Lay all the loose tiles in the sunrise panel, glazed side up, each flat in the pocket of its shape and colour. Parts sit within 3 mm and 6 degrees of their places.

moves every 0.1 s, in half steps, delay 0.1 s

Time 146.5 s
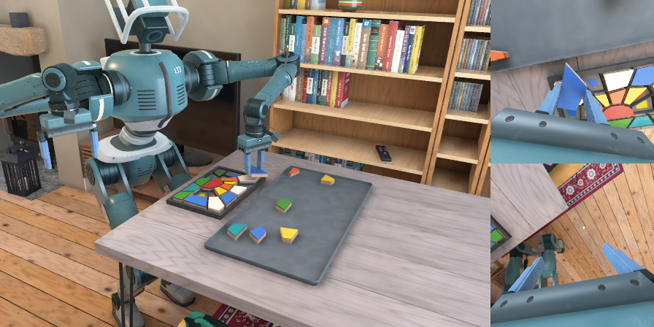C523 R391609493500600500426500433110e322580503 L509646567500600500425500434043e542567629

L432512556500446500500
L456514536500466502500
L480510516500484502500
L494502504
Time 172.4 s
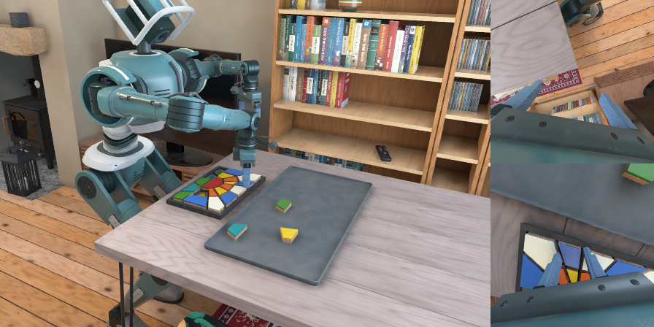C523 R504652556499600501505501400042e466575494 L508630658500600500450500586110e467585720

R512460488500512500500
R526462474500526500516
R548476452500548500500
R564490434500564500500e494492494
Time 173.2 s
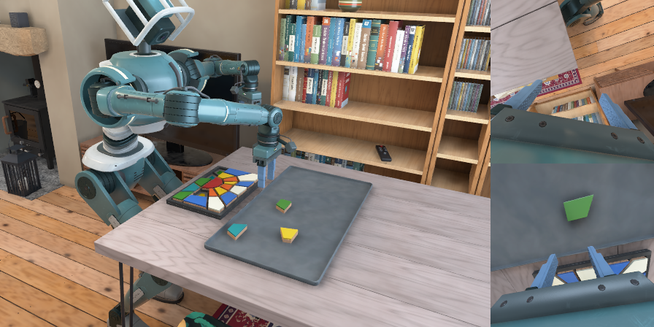C523 R522644538499600501447500415058e464572493 L508630658500600500450500586110e467586719

R550518448500552498500
R532514468500532498500
R516510486498516500500
hold
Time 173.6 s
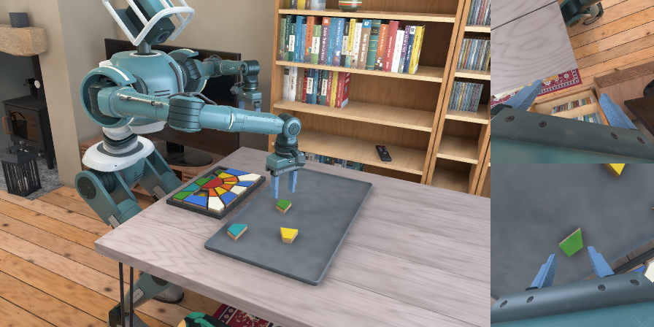C523 R533647527500600502418501442058e466576495 L508630658500600500450500586110e467586719

R500500500
hold
R500502500
R500516500500498498500
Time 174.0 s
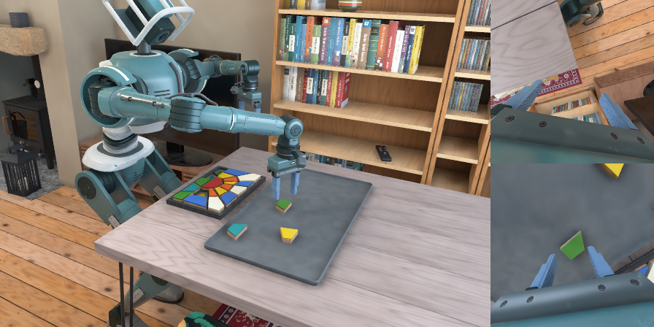C523 R534647526499600501417500444058e467576496 L508630658500600500450500586110e467586719

R500532500
R500532500
R500524500
R500514500
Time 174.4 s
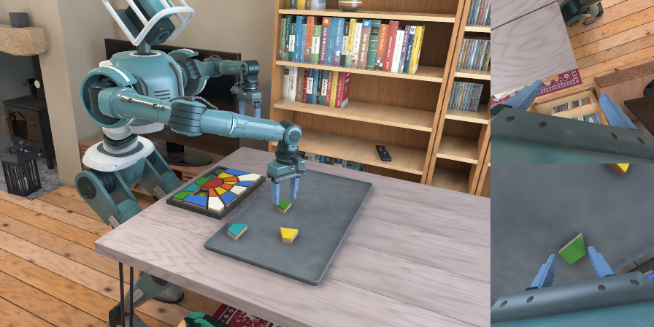C523 R534652526500600501417501444058e467578496 L508630658500600500450500586110e467586719

R500510500
hold
hold
R500500502500500500484
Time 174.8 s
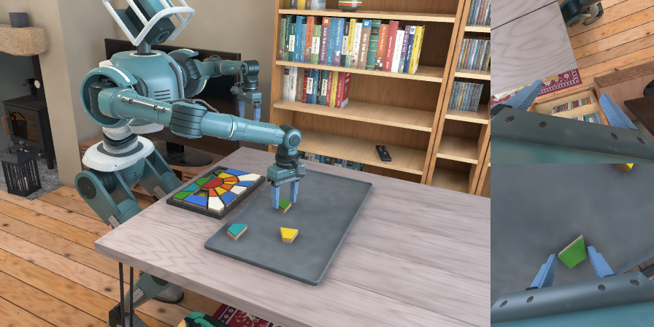C523 R534655526500600501417501444058e467580496 L508630658500600500450500586110e467586719

hold
hold
hold
hold
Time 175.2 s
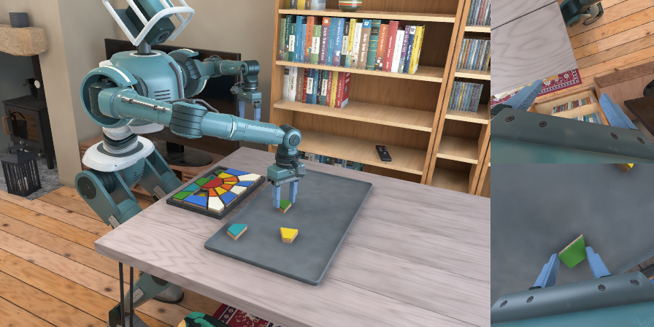C523 R534655526500600501417501444050e467580496 L508630658500600500450500586110e467586719

hold
R500482500
R496466502
R486458516
R470462534
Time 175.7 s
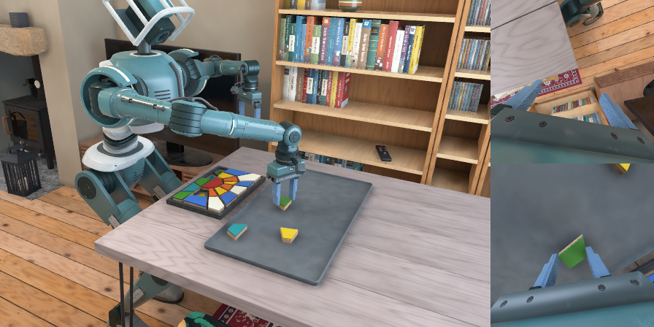C523 R534651526500600501417501444050e467578496 L508630658500600500450500586110e467586719

R446472562
R426486586e492472492
R418496596e500478502
R416500598e506486510
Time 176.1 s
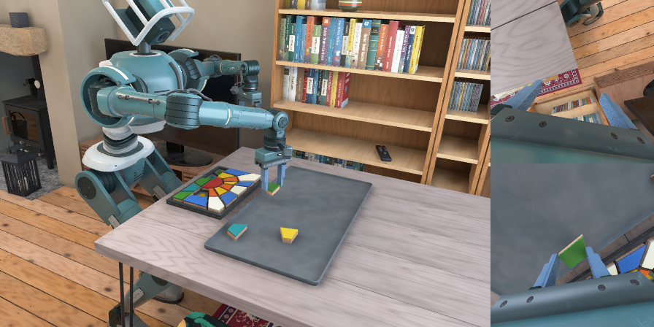C523 R523645539501600501417501444050e465572493 L508630658500600500450500586110e467586719

R416500600e512484520
R416500600
R416500598
R418502596
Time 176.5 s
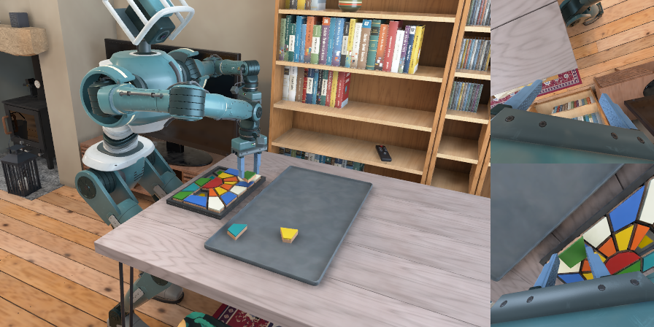C523 R504645560500600500417500444050e467568497 L508630658500600500450500586110e467585720

R418504596
R422508592
R440512570
R462512544
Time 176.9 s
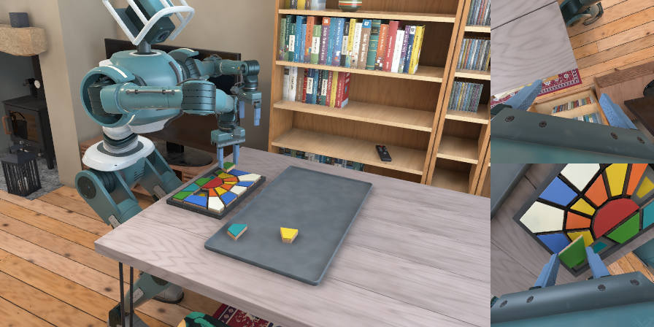C523 R487646580500600500417500444050e473568509 L508630658500600500450500586110e467585720

R482508520
hold
hold
hold
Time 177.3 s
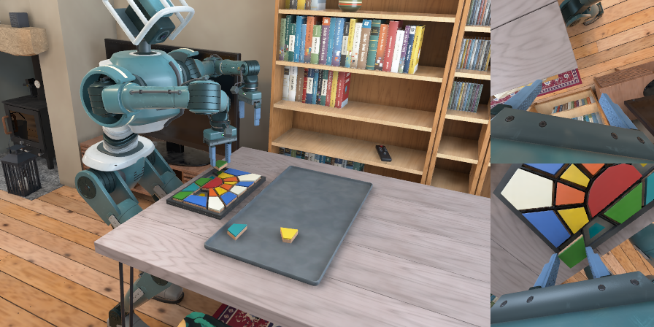C523 R481648586500600500417500444050e475570514 L508630658500600500450500586110e467585720

hold
R502510500500502500500
R504520500
R502522500
R502520500
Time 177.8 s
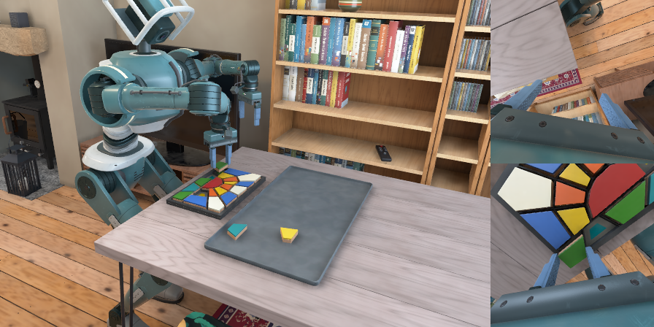C523 R482650586500600500417500445050e476571514 L508630658500600500450500586110e467585720

R500514500
R500510500500500500510
R500504500500500500506
hold
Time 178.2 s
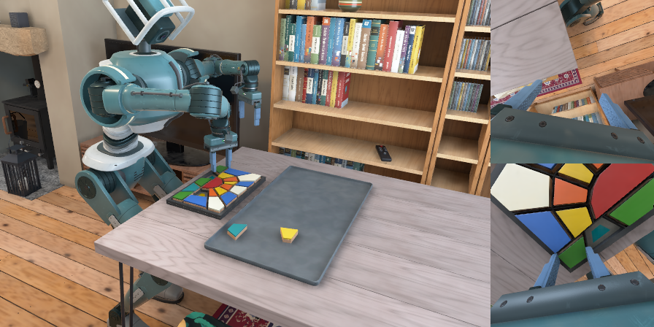C523 R482653586500600500417500444051e476573515 L508630658500600500450500586110e467585720

hold
hold
hold
R500484500
R502468496500502500500
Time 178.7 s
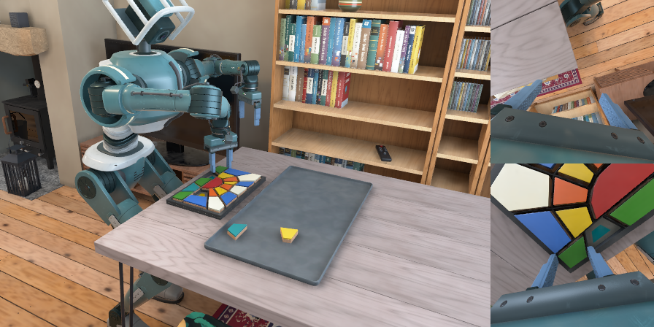C523 R482653586500600500417500444056e476573515 L508630658500600500450500586110e467585720

R510462478500514500500e488468476
R522464456500530500500
R540476420502554500500
R554490390502572500500
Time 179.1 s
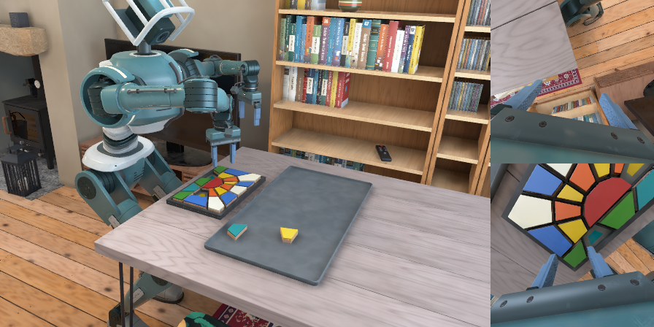C523 R485645579500600501409500458056e473567510 L508630658500600500450500586110e467586720

R559500376500580500500
R561500376500582500500
R559500376500582502500
R559500376500582502500
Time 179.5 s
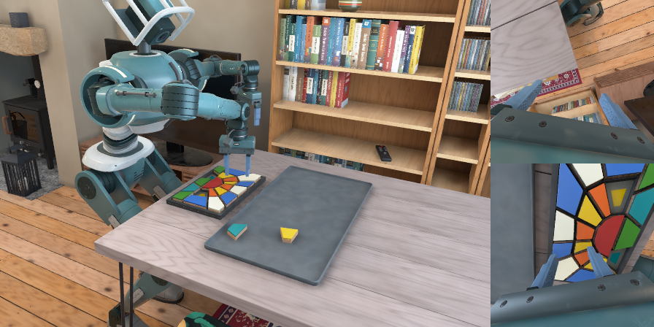C523 R499645553500600501402500517056e463567492 L508630658500600500450500586110e467586720

R559500376500582500500e464498462
R559500378500582500500
R561498378498580500500
R559500376498580500500
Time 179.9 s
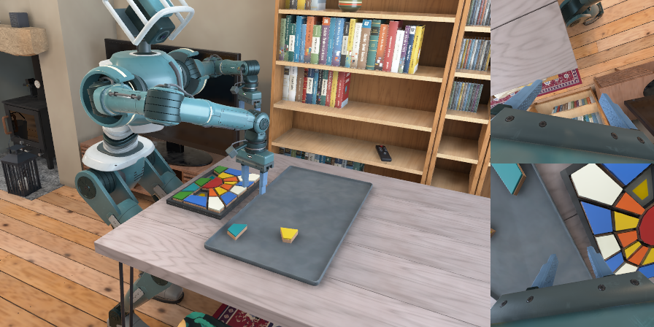C523 R512645527500600502430498571056e455568483 L508630658500600500450500586110e467585720

R559500376500580498500
R559500376500582500500
R560502380498580500500
R558504388498576500500
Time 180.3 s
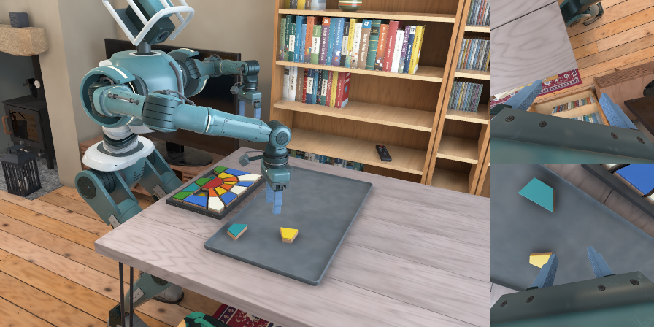C523 R525645500500600502484498599056e453571481 L508630658500600500450500586110e467586720

R544508414498558500500
R528512448498536500500
R514508478498516498500
hold
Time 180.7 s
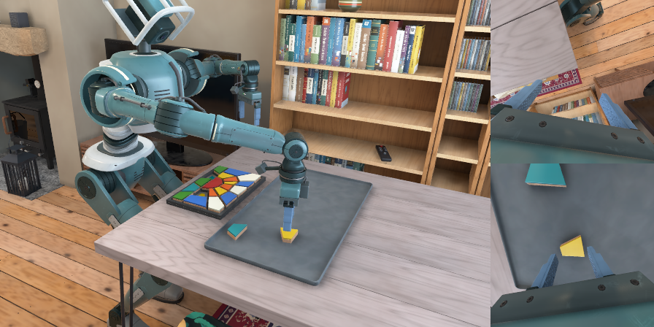C523 R533647483499600501522499598056e459576487 L508630658500600500450500586110e467586720

hold
R502500500500498500500
hold
R500500502
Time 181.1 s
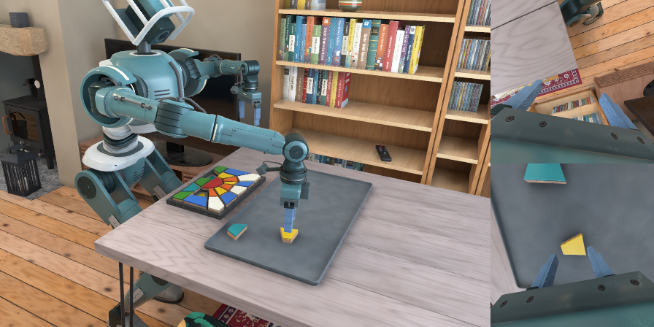C523 R534647483500600501522499597056e460576487 L508630658500600500450500586110e467586720

hold
hold
R500518500
R502534500
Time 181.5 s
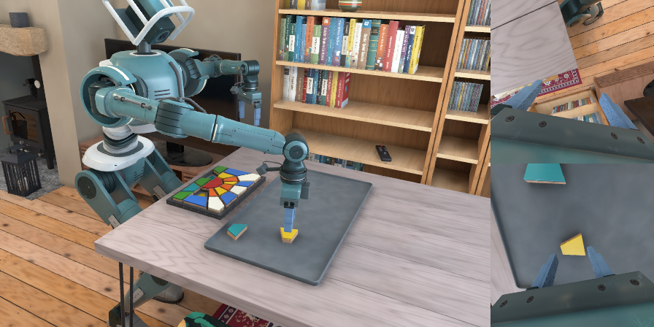C523 R534647483500600501522499598056e460576487 L508630658500600500450500586110e467585720

R500534500
R500524500
R500516500
R500510502
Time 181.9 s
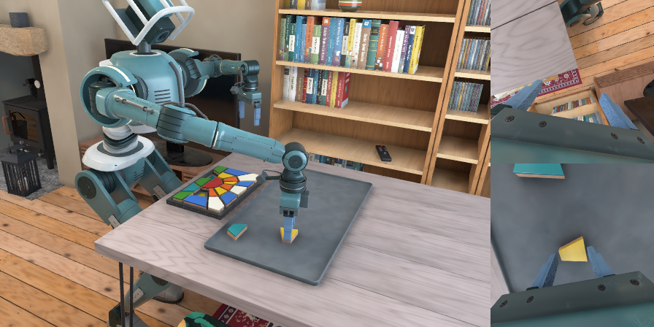C523 R534653483500600501522499598056e460580488 L508630658500600500450500586110e467585720

hold
R500500500
hold
R500500500500500500484
hold
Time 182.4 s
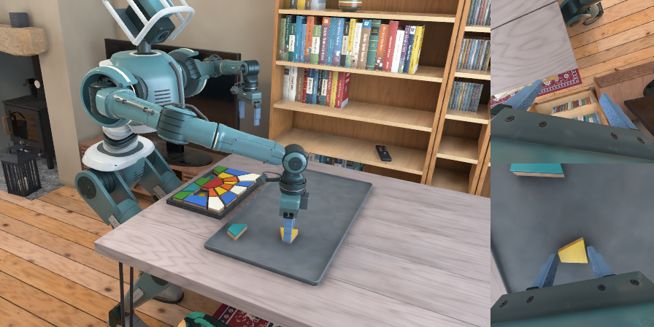C523 R534654483500600501522499598056e461580488 L508630658500600500450500586110e467585720

hold
hold
hold
hold
R500482500500500500490
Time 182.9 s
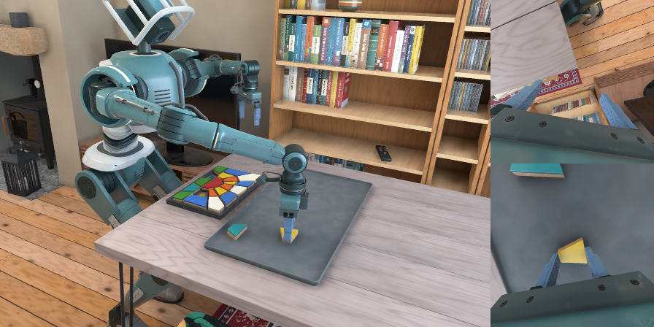C523 R534654483500600501522499598048e461580488 L508630658500600500450500586110e467586720

R500466502500498500500
R490458510500484500500
R474462522500464502500
R456472538502438502500
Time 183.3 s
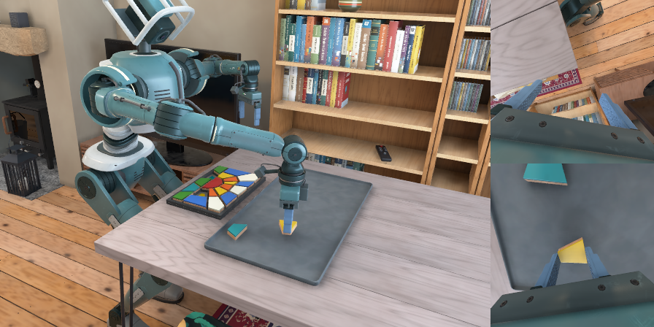C523 R532648485500600501514499599048e459577486 L508630658500600500450500586110e467585720

R440484554502416502500e452468460
R432494560502406502500
R430500562502404502500
R430502560502404502500
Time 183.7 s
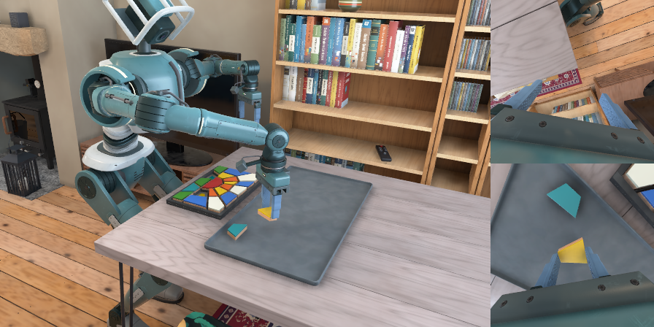C523 R519644496499600501453498588048e450571478 L508630658500600500450500586110e467585720

R432500560502404502500
R432500562502404502500
R432502562500404500500e478492488
R432502560500404500500e480490490
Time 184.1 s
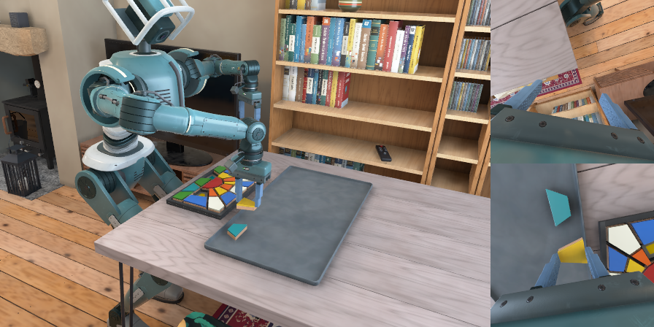C523 R504644509498600501407498535048e442570473 L508630658500600500450500586110e467585720

R432500560502404502500e484494492
R432500560502404502500e486498492
R432500560502404502500e492496496
R432500560502404500500
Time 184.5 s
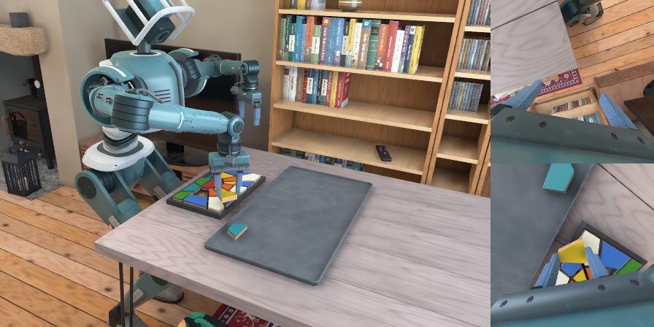C523 R489644522498600500407499465048e438568471 L508630658500600500450500586110e467586720

R432500562502406500500
R434504560502406500500
R438508556500410500500e520500512
R452512542500432500500e520500512
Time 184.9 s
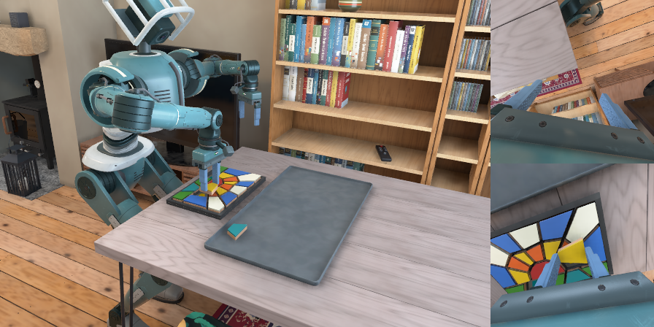C523 R475645535499600501452500412048e439568471 L508630658500600500450500586110e467586719

R470512528500458500500e516502508
R486508514502480502500
hold
hold
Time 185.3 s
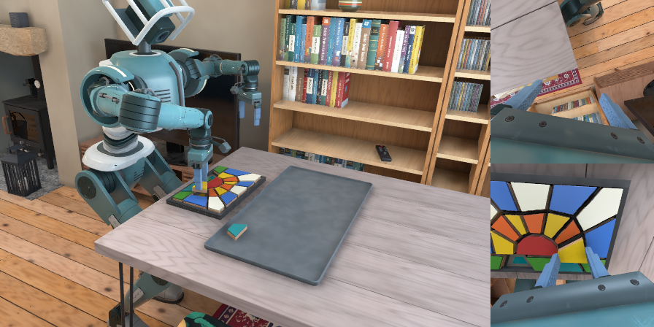C523 R469647540498600501479500402048e442569473 L508630658500600500450500586110e467585720

hold
R500512498
R500522498
R500522500500500498500
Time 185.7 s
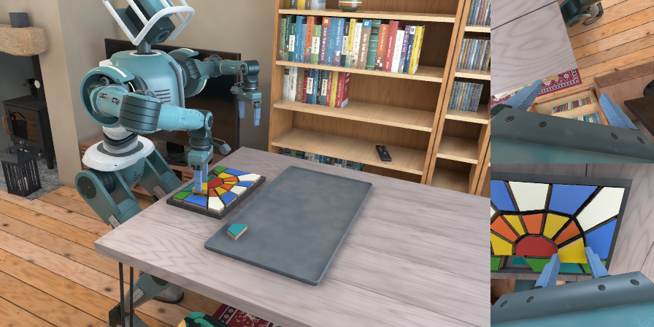C523 R469649540498600501478500402048e442569473 L508630658500600500450500586110e467585720

R500516500
R500510500
R500506500500500500510
R500502500500500500506
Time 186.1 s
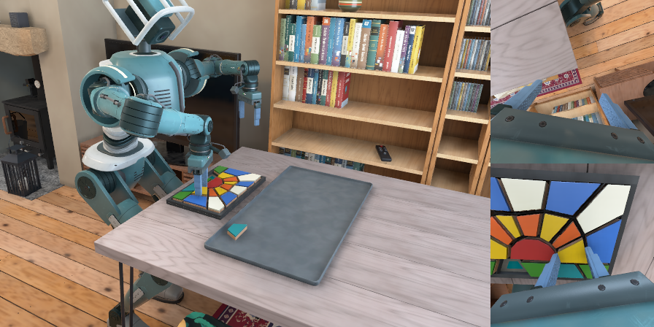C523 R469652540499600501478501402048e443572473 L508630658500600500450500586110e467585720

hold
hold
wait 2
R500486500
R502470498500502500500
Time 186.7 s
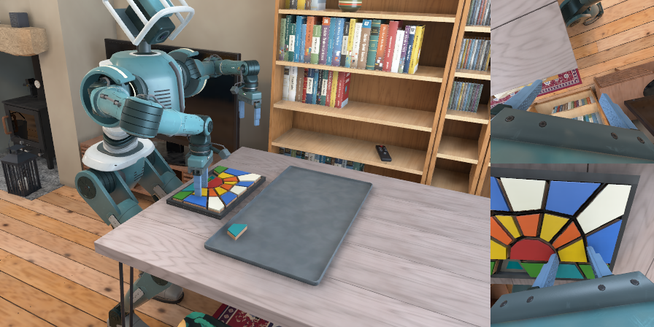C523 R469652540499600501478501402054e443572473 L508630658500600500450500586110e467585720

R510460484500508500500
R522462464500516500512
R538476434500528500500
R552492410500538500500
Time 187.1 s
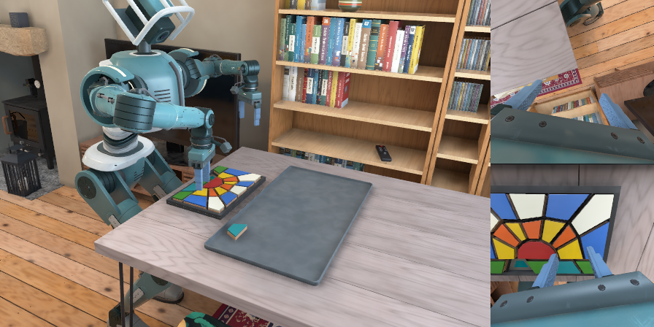C523 R471645536499600501473501404057e438568471 L508630658500600500450500586110e467585720

R558498400500542500500e460498484
R560500398500542500500
R560500398498542500500
R558502398498542500500
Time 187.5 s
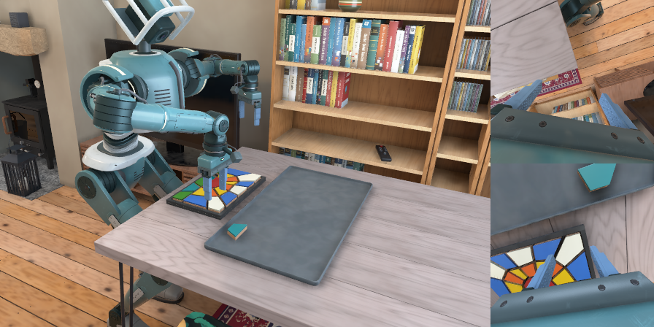C523 R483643516500600502445501416066e429568467 L508630658500600500450500586110e467585720

R558506402500542500500
R554510406500540498500
R542514430498530498500
R528514456498518500500
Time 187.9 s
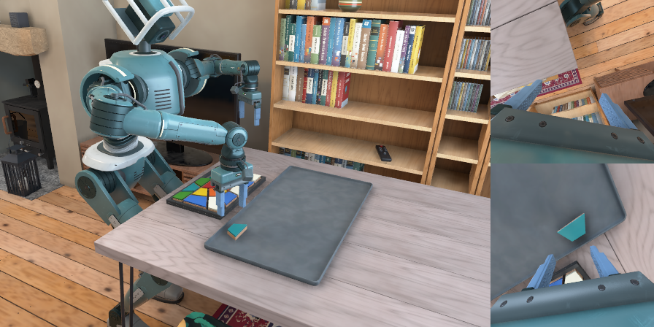C523 R496645495499600502422501437066e428570466 L508630658500600500450500586110e467585720

R514508480498508500500
hold
hold
hold
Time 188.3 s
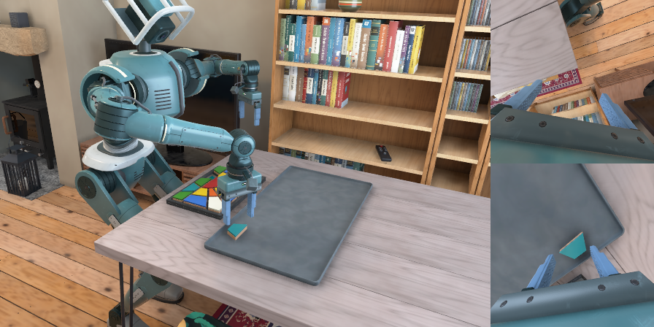C523 R500646489500600501417500444066e430571467 L508630658500600500450500586110e467585720

R500518500
R500534502
R500534502e506508502
R500524502e504500502
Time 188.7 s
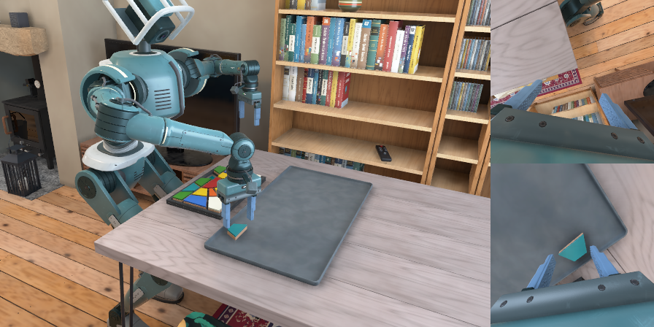C523 R500650489500600501417500444066e431573467 L508630658500600500450500586110e467585720

R500514500
R500510500
hold
hold
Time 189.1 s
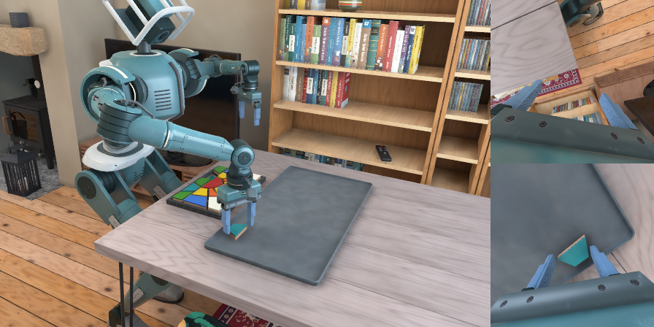C523 R500654489500600501417500444066e432573468 L508630658500600500450500586110e467586720

R500500500500500500484
hold
hold
hold
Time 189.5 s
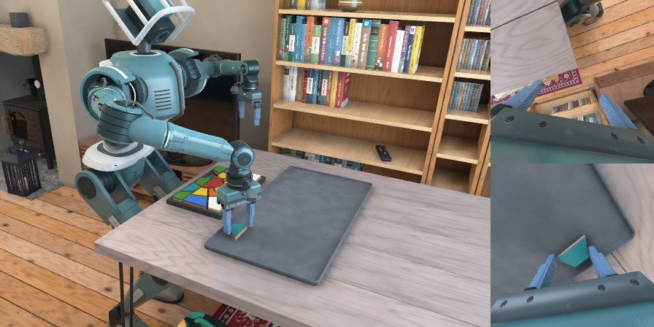C523 R500654489500600501417500444059e432573468 L508630658500600500450500586110e467586720

hold
hold
R500482500
R500464502500502500500
R496458516500516498500
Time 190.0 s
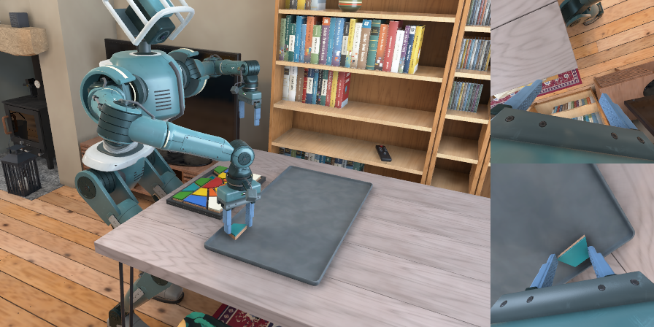C523 R500653489500600501417500444058e431573467 L508630658500600500450500586110e467586720

R490462534502534500500
R482474558502562500500
R478486578502584500500
R474496586500594500500e516486508
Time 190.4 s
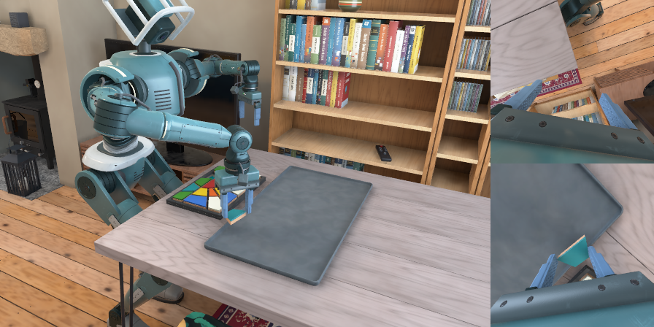C523 R497645496500600501405501467058e430570467 L508630658500600500450500586110e467586720

R472498588502598500500e520486510
R472500590502598500500e528490514
R472500588502598500500e534492518
R472500588502598500500e536490520
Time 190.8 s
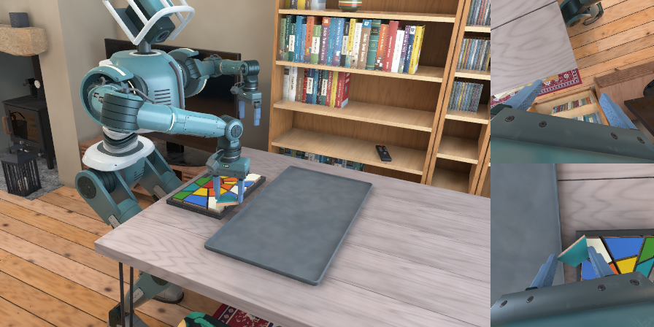C523 R491645515501600501407500537058e434567469 L508630658500600500450500586110e467585720

R472500588502598500500
R474500588502598500500
R474500588502598500500
R472500588502598502500
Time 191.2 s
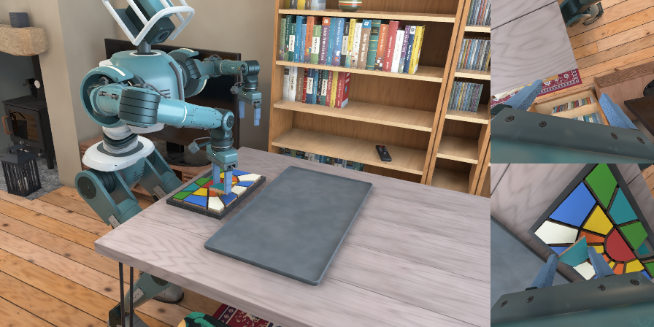C523 R485645534501600501454500589058e444566475 L508630658500600500450500586110e467586720

R472500588502598502500e558494548
R472500588502598500500e558494552
R472500588502598500500e558498560
R474504588502596502500
